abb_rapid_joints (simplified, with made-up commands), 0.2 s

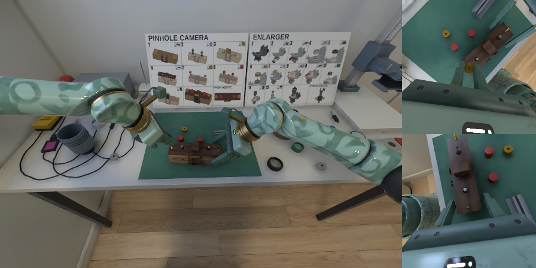R joints 72 36 -69 104 -117 74 -53, 504 -36 40, 1 61 -79, 100 -1 0, 66. L joints 116 47 -111 122 -117 57 8, 504 112 98, 27 -38 -88, -82 -57 -1, 21. Torso joints 207. Base. Head 2 49. Camera 204 3 473, 65 2 -76, 4 -100 0
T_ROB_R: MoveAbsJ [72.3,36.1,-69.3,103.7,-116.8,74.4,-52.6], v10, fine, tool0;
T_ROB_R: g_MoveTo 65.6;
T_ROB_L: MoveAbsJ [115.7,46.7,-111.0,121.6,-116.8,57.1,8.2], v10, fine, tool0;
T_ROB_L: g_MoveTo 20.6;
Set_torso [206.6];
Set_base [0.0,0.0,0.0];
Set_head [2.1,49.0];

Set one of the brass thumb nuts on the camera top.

T_ROB_L: MoveAbsJ [114.9,46.5,-111.2,121.5,-117.7,56.6,8.8], v30, fine, tool0;
T_ROB_L: g_MoveTo 0.0;
Set_base [0.0,-0.1,0.0];
